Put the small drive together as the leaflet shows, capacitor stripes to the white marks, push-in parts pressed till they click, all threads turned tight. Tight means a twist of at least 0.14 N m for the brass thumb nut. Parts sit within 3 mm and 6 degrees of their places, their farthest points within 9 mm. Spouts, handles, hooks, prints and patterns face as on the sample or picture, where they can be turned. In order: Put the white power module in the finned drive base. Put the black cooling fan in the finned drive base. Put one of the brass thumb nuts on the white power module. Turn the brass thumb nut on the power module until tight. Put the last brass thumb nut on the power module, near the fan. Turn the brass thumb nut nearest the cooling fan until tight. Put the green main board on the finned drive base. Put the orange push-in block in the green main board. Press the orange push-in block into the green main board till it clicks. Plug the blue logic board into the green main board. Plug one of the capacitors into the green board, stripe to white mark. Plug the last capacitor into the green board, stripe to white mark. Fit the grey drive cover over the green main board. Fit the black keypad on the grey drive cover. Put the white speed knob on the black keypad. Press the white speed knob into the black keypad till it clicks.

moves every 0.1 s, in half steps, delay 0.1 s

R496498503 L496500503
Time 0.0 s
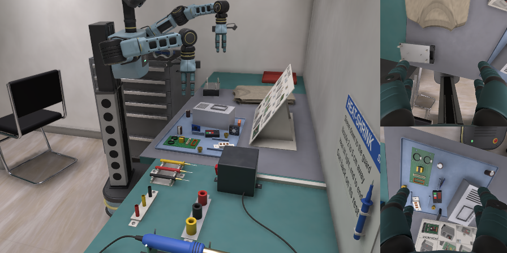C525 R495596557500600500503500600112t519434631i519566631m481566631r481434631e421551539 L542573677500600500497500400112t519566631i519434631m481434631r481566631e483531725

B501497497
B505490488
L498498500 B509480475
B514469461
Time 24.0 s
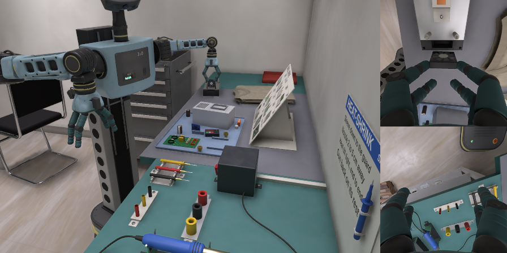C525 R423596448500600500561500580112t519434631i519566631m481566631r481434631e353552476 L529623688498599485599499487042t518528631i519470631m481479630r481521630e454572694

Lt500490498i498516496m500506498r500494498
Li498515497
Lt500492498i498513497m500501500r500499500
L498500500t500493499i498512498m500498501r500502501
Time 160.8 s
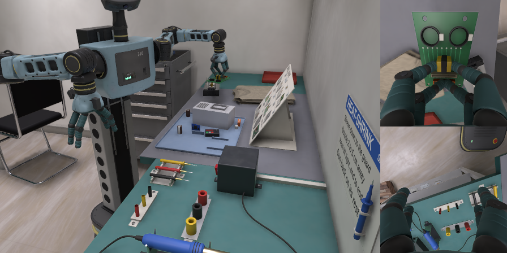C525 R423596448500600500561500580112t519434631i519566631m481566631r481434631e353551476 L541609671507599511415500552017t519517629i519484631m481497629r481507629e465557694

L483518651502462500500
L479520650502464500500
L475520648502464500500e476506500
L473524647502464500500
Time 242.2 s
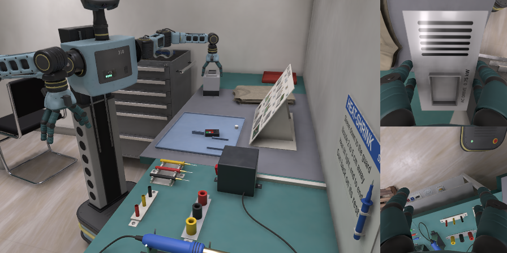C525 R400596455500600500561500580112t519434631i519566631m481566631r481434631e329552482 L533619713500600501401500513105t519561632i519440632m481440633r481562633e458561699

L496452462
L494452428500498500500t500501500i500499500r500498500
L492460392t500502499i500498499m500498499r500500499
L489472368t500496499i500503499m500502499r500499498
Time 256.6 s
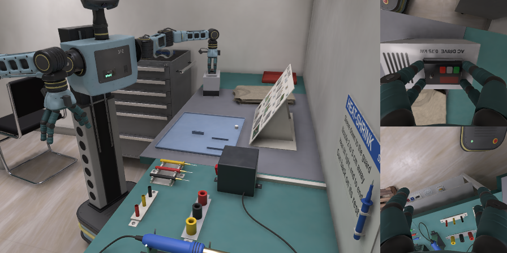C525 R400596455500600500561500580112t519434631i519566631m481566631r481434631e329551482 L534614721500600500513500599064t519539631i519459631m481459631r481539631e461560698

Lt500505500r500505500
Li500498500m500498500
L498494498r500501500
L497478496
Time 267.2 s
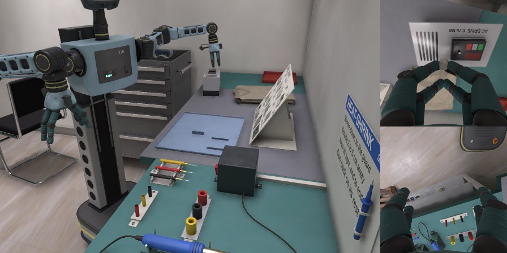C525 R400596455500600500561500580112t519434631i519566631m481566631r481434631e329552482 L538604711514599498512500599009t519512630i519487631m481496630r481505630e456557699

L495520531
hold
hold
L498500500500500500500
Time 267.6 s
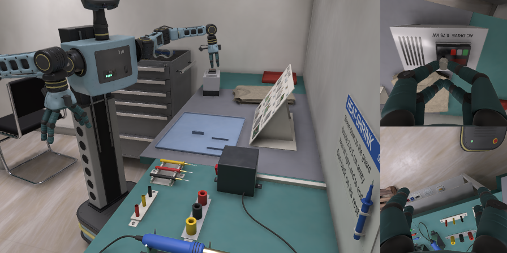C525 R400596455500600500561500580112t519434631i519566631m481566631r481434631e329552482 L538606715514599499512500599009t519512630i519487631m481496630r481505630e456557699

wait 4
Li500544464
L498498498
hold
hold
L498500498
hold
hold
hold
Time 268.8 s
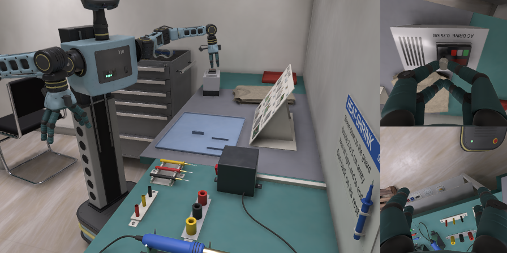C525 R400596455500600500561500580112t519434631i519566631m481566631r481434631e329552482 L537606715514599499512500599009t519512630i519487631m481496630r481505630e456557699

L500502500497500507500
L500506502496502515500
L502512502496502521500
L502514502496500523500
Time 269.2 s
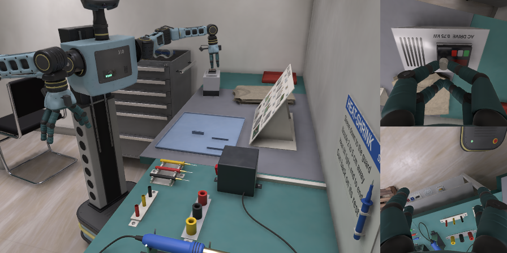C525 R400596455500600500561500580112t519434631i519566631m481566631r481434631e329552482 L538607715509600497512502599009t519512630i519487631m481496630r481505630e457558698

L502516502497500517500
L500516500498500511500t500473485
L498518500
L496518501
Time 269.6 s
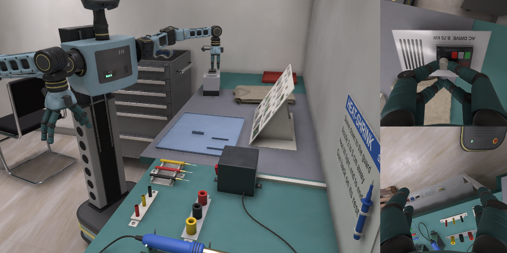C525 R400596455500600500561500580112t519434631i519566631m481566631r481434631e329552482 L538610715500600495512505599009t519512630i519487631m481496630r481505630e465558696

L498514500
hold
hold
hold
L500502500t500485494i500526486m500522486r500478486
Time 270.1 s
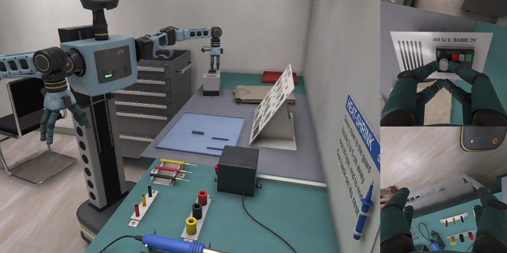C525 R400596455500600500561500580112t519434631i519566631m481566631r481434631e329552482 L538611715500600495512505599009t519513630i519487631m481496630r481505630e465558696

L500498500t500501500i500500501m500499500r500501500
Lt500502500i500498500m500498500r500502500
Lt500504500i500496500m500496500r500504500
Lt500508500i500492499m500487500r500512500
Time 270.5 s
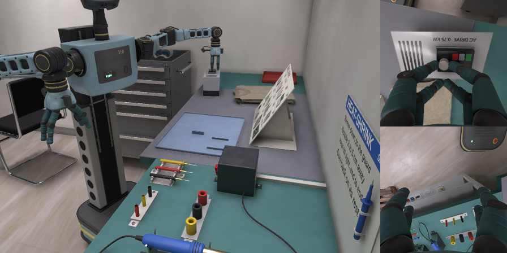C525 R400596455500600500561500580112t519434631i519566631m481566631r481434631e329552482 L538611715500600495512505599015t519516630i519484632m481493631r481508631e465558696

Lt500509500i500492499r500512500
Lt500504500i500496499m500490500r500510500
Lt500499500i500499500m500495500
hold
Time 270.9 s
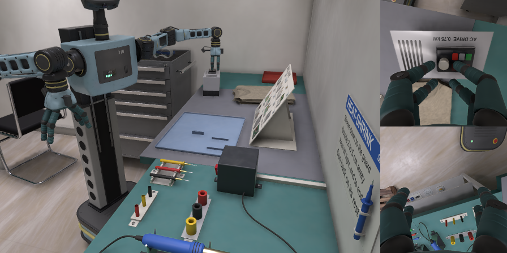C525 R400596455500600500561500580112t519434631i519566631m481566631r481434631e329552482 L538611715500600495512505599028t519522630i519478631m481481631r481519631e465558696

Lt500499501
Lm500499500
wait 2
L496484501
L492472501502500500500
L480462501506500499500
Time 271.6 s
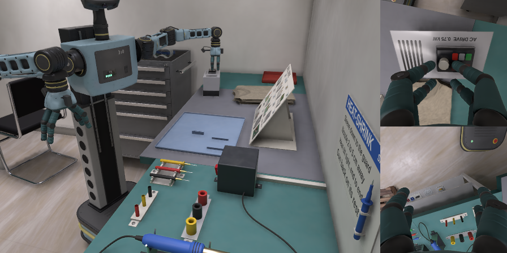C525 R400596455500600500561500580112t519434631i519566631m481566631r481434631e329552482 L538611715500600495512505599027t519521631i519479631m481479631r481520631e464558696

L468464501510500500500e466494512
L470474501
hold
L490494502502500500500
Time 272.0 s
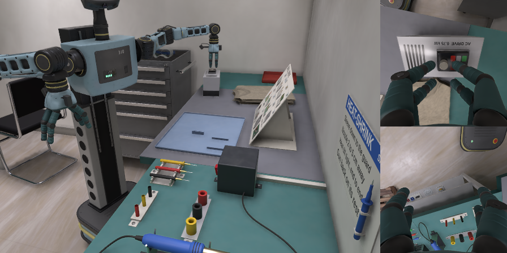C525 R400596455500600500561500580112t519434631i519566631m481566631r481434631e329552482 L534605715500600500512500599027t519521631i519479631m481479631r481520631e460557698

hold
hold
hold
Lt500496500i500501501m500500501r500500501
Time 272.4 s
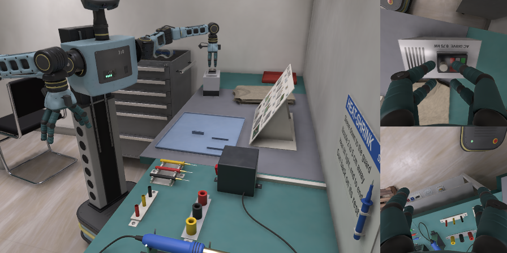C525 R400596455500600500561500580112t519434631i519566631m481566631r481434631e329552482 L534605716500600500512500599027t519521631i519479631m481479631r481520631e459557698

Lt500485502i500505503m500504504r500497504
Lt500467498i500507507m500506507r500494507
Lt500453489i500509507m500509507r500492508
Lt500457484m500507505r500493505
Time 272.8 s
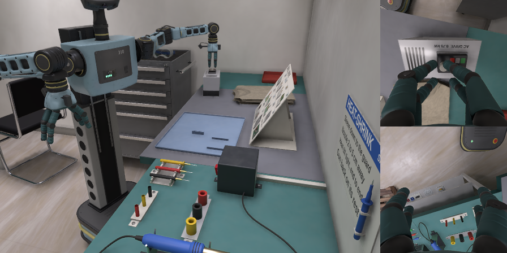C525 R400596455500600500561500580112t519434631i519566631m481566631r481434631e329552482 L533605716500600500512500599000t519492632i519481638m481484637r481516638e459557698

Li500507502m500506502r500494502
Lt500482488i500511500m500504500
Lt499493494i500509500m500503499r500497499
Lt495497496i500520494m500507494r500497495
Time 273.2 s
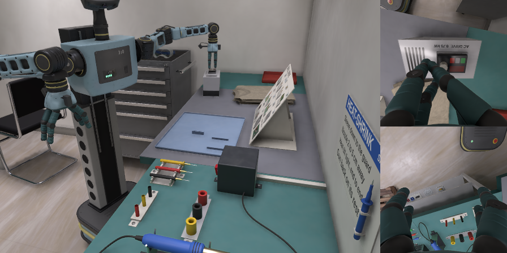C525 R400596455500600500561500580112t519434631i519566631m481566631r481434631e329552482 L533605716500600500512500599000t519480629i519469641m481489639r481511640e459557698

Lt489508500i500517483m500501484r500500484
Lt486516502i500517471m500497472r500503471
Lt488516501i500511469m500494474r500504474
Lt494510500i500504480
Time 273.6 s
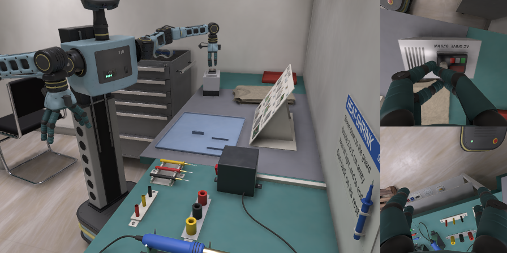C525 R400596455500600500561500580112t519434631i519566631m481566631r481434631e329552482 L533605716500600500512500599000t505495631i519486619m481491616r481510616e459557698

Lt496505500i500498491r500503492
Lt498503501m500496497r500504497
Li500500497m500499497r500501497
L498500498512500500500i500501497m500500497r500500497
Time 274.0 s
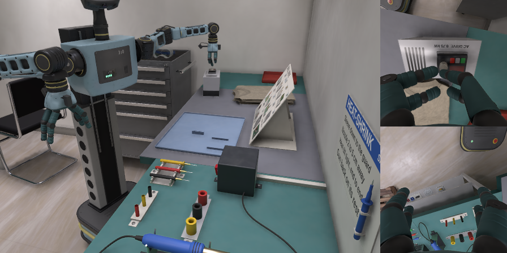C525 R400596455500600500561500580112t519434631i519566631m481566631r481434631e329552482 L533605716500600500512500599000t502501631i519485610m481487608r481513609e459557698

L497502492534500496500t499500500i500502496r500499497
L496506489546500494500t499498500
L496510489540500495500
L497516492526500496500t499499500i500501499
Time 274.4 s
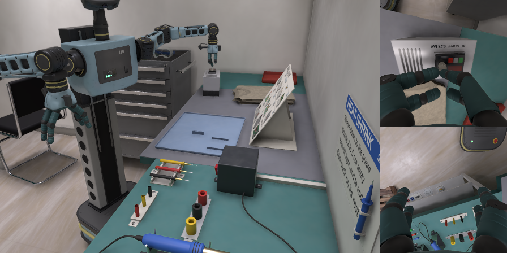C525 R400596455500600500561500580112t519434631i519566631m481566631r481434631e329552482 L533606715502598519512481597000t501500632i519487606m481488606r481513606e456555699

L500522498512500498500
L502526502
L503526506
L503528506
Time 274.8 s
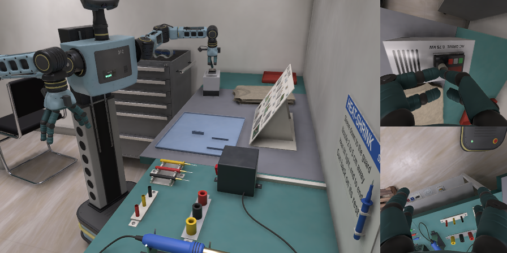C525 R400596455500600500561500580112t519434631i519566631m481566631r481434631e329552482 L533607714504597525511475596000t501499632i519487606m481488606r481513605e455555699

hold
hold
hold
L505526505
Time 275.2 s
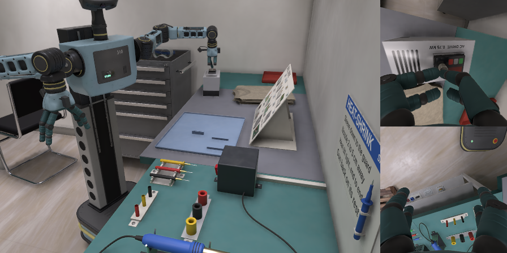C525 R399596454500600500561499580112t519434631i519566631m481566631r481434631e329552482 L533608715504597525511474596000t501499632i519487606m481488606r481513605e456555699

Lt500500501
L505524505496500503500
L503508508485500505500
L504490510470500505500
L502474512458500505500t500501501
